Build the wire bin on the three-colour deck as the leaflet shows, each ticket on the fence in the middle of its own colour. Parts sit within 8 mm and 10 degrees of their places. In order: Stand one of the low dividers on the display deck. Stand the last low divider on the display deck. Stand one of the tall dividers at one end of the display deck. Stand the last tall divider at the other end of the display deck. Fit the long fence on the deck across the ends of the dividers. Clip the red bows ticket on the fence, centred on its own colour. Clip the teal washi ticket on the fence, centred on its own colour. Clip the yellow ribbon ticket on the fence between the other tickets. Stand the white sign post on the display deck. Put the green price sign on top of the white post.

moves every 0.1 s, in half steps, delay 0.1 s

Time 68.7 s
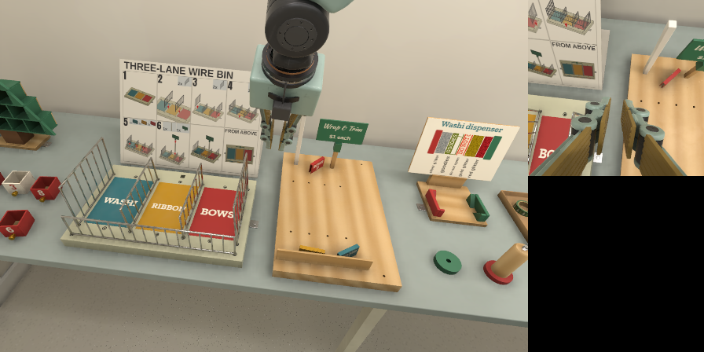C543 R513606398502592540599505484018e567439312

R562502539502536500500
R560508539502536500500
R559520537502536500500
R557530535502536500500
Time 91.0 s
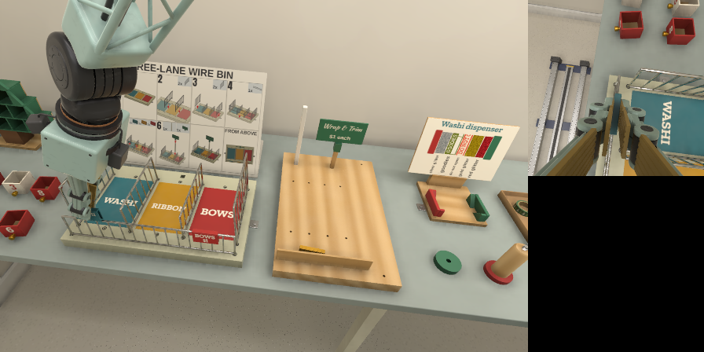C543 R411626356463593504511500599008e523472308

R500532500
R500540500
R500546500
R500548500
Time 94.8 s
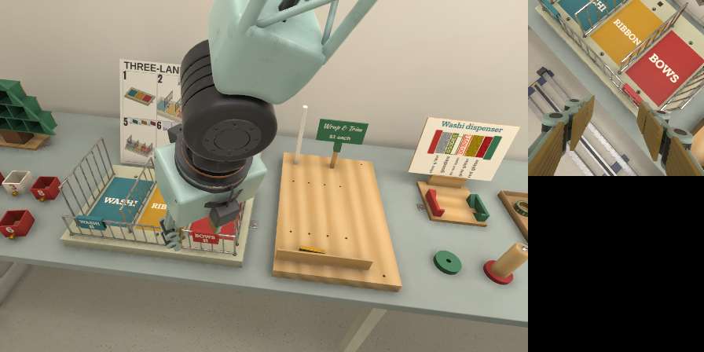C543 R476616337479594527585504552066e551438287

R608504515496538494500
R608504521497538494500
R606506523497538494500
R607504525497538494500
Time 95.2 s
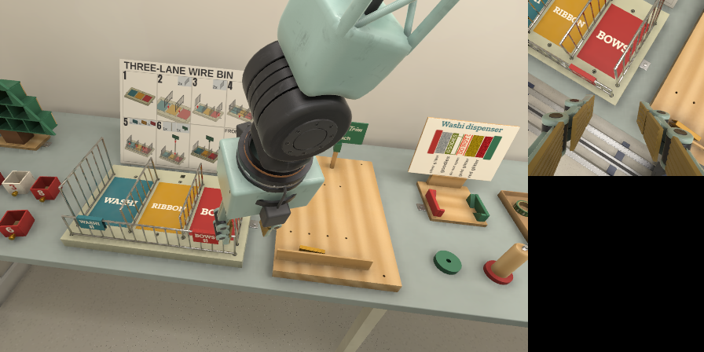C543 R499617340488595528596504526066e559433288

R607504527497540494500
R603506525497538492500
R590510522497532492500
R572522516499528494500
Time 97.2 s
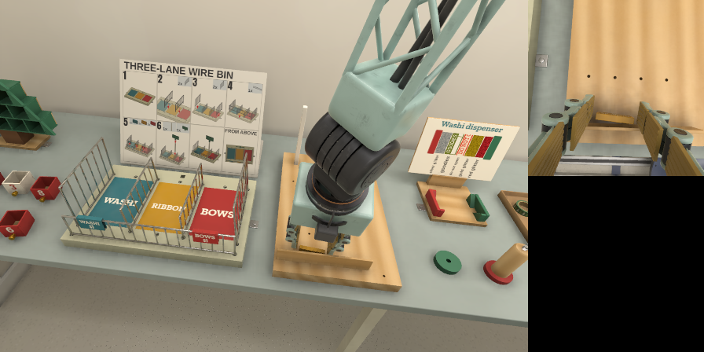C543 R533638348506596527598500480066e554443306

hold
R500500500500500500479
hold
hold
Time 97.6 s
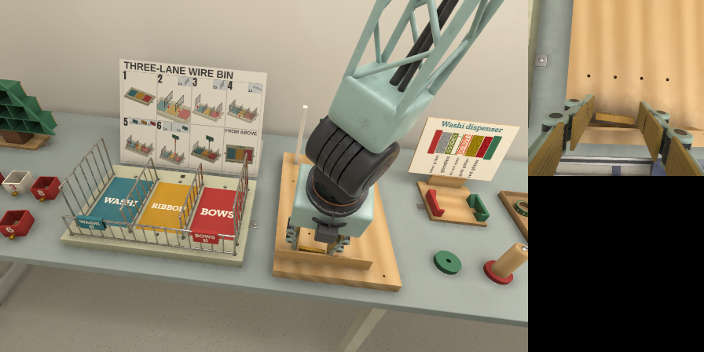C543 R533639348506596527598500480066e554444306

hold
hold
hold
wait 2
R500488500
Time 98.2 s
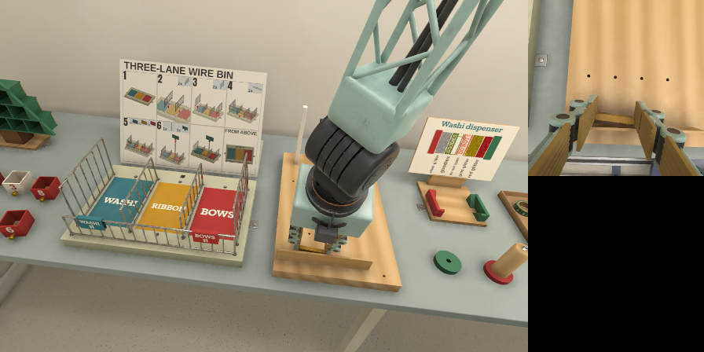C543 R533639348506596527598500480054e554444306

R500472500
R498452498
R490438497
R465442487
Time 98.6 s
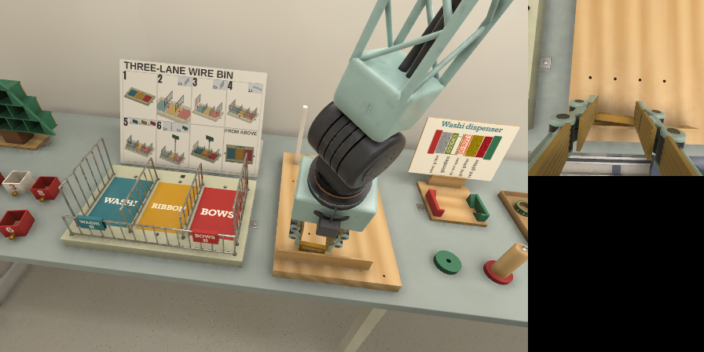C543 R532633348505596527598500480054e558439303

R436456479500498500500
R415474473
R407482470500496500500
R403486470
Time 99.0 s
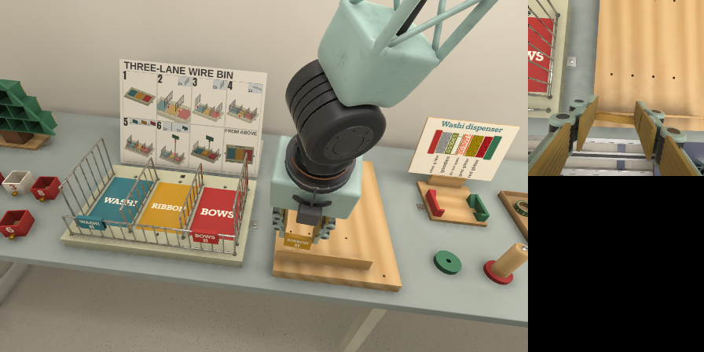C543 R520622343506596527598500481054e559435294

R403484474498496502500
R402484482
R401484490498496504500
R400484501
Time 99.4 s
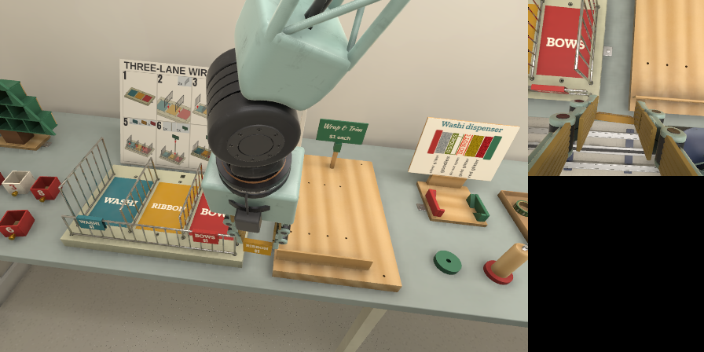C543 R499619338506596527599498483054e551438287

R398484509500496504500
R401484519
R404484526502496504500
R407484534502496504500
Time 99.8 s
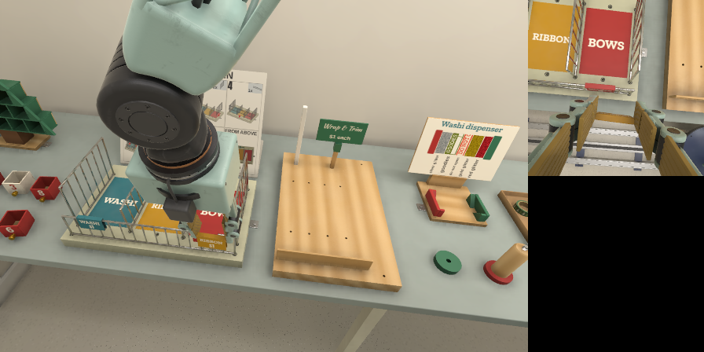C543 R477615339506596526599498485054e543444286

R407486542502496504500
R410486548
R414486550502496504500
R426494545
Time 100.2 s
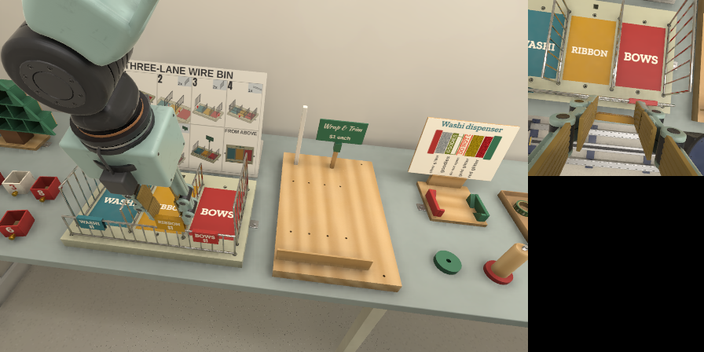C543 R457612346505596526599498487054e534452290

R441506537
R462528525
R479546514502498504500
R493546507
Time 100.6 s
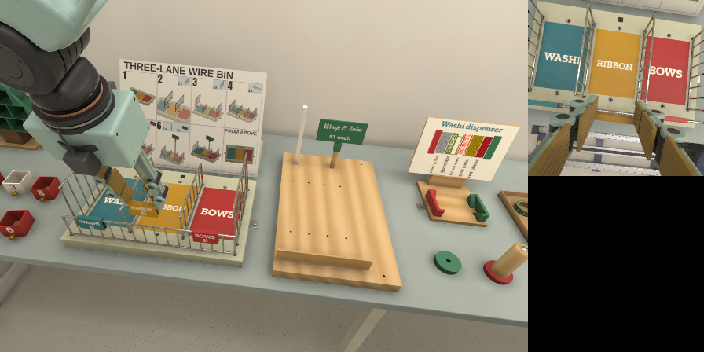C543 R443613354505596526599498488054e526461294

R500532502
R502514500
hold
hold
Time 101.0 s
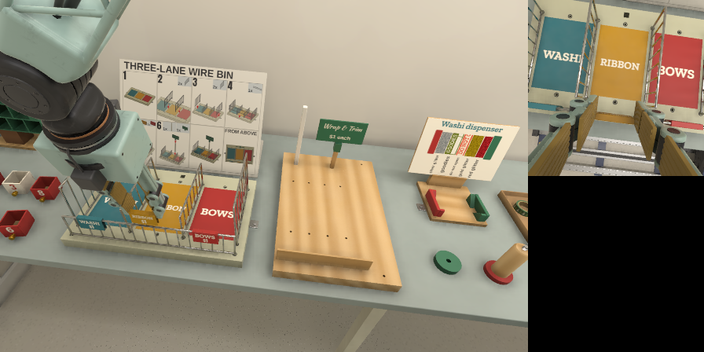C543 R442620354503596527599500489054e524464295

hold
R502502500
R502506500
R500512500
R500518500
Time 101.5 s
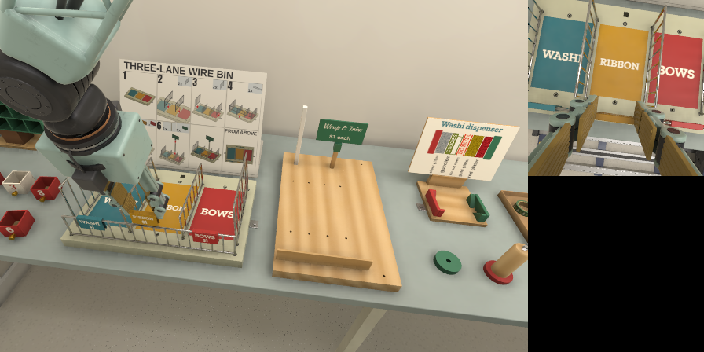C543 R443621354503596527599500489054e523464295

R500522500
R500526500
R500530500
R500532500
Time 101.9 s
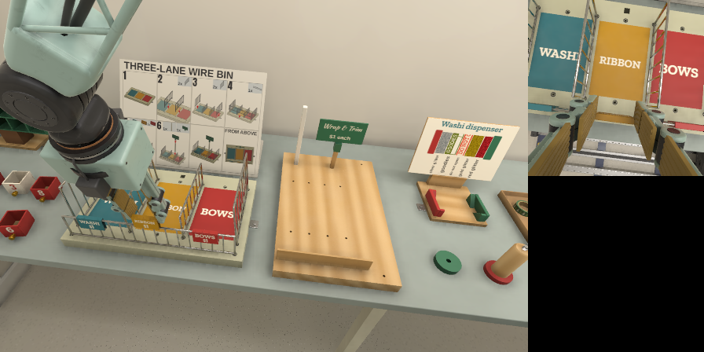C543 R443624355503596527599500489054e522466296

R502526500
R502516500
hold
hold
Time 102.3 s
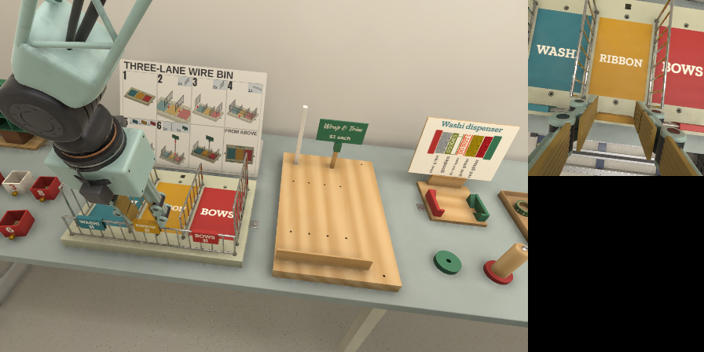C543 R442628354503596527599500489054e521468297

R502506500
R502502500502500500511
R502500500
hold
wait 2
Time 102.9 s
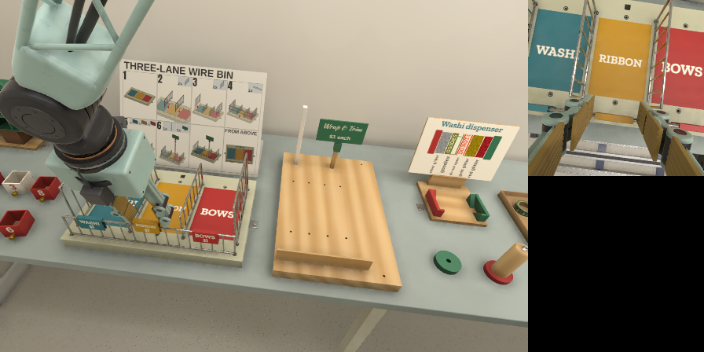C543 R443628355503596527599500489066e521467296

R500490500
R500482500
R500480500
R500486500
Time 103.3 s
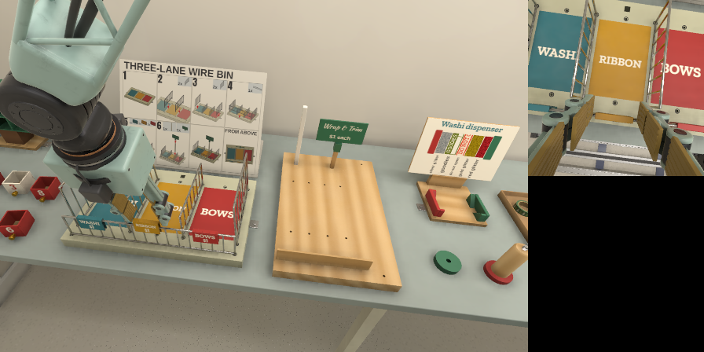C543 R443626354503596528599500489066e522466296

R500492500
hold
hold
R500502500500500500460
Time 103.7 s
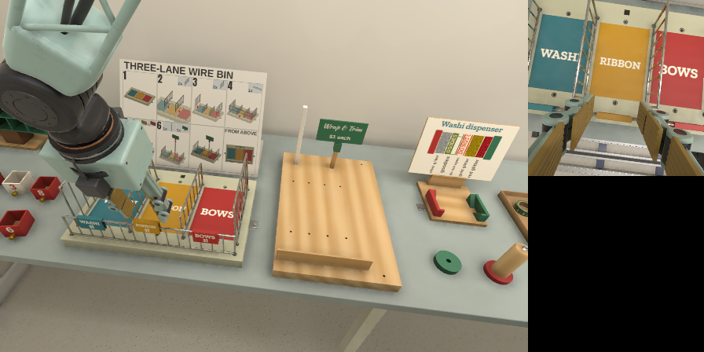C543 R443623355503596527599500489066e523465296

R500502500500500500460
R500500500500500500460
R500500500500500500464
hold
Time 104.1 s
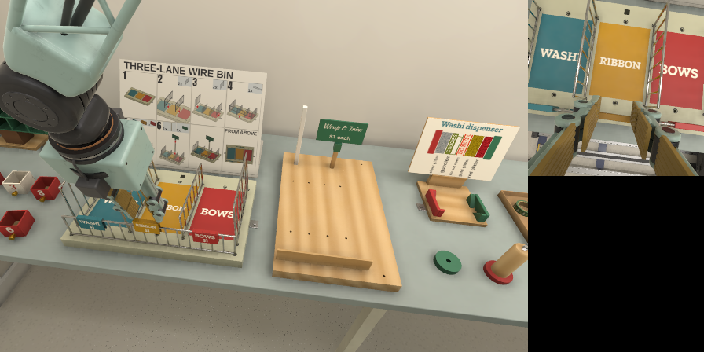C543 R443623355503596527599500489039e522465296

hold
hold
R500500498
hold
hold
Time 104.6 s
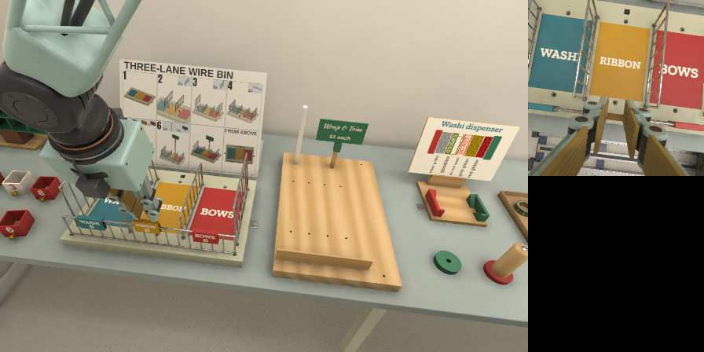C543 R443624354503596527599500489023e522465296

R500504500
R500514500
R500522500
R500528500
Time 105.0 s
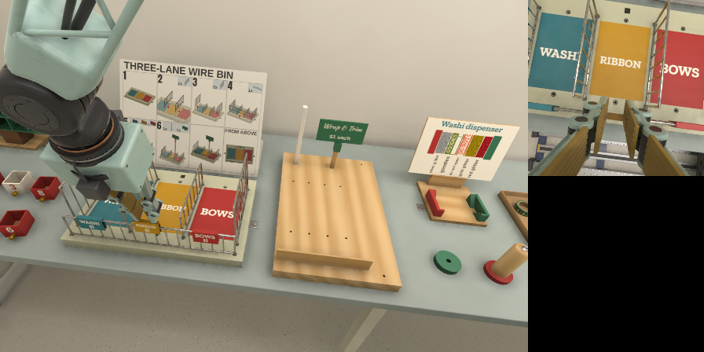C543 R442624354503596527599500489023e522466296

R500536502
R500534502
R500500500
hold
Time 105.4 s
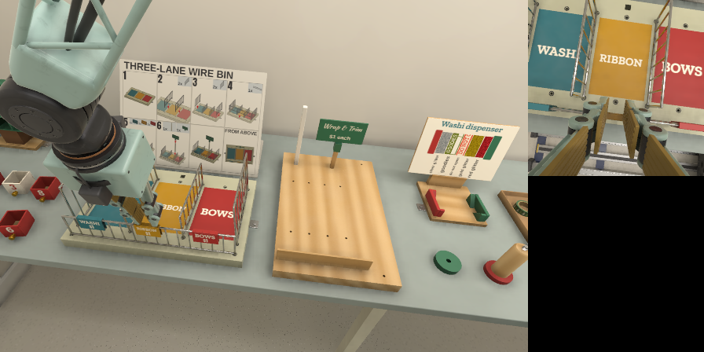C543 R442627354503596527599500489023e521467296

hold
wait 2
R500488502
R502472504
R517448515502500500500
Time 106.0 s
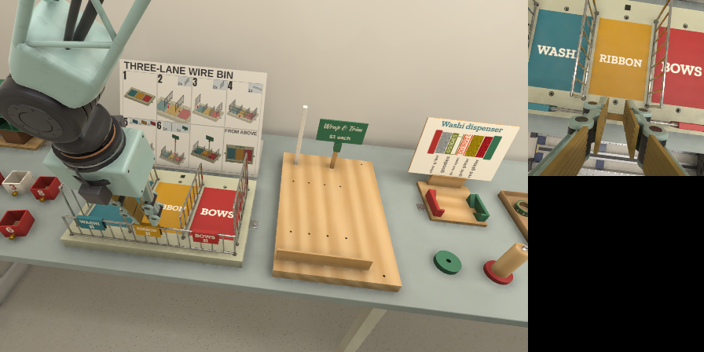C543 R442626354503596527599500489023e521467296

R537436529
R556438545502500500500
R569448558504500500500
R578462564504500498500
